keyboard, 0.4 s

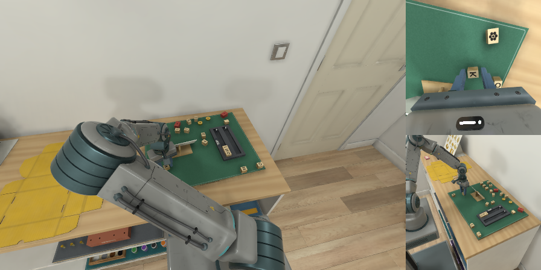R -169 676 447, 0 100 0, -86 0 -51, 36. Base. Camera 718, 0 72 69, 100 0 0

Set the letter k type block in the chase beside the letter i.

> f4 x19
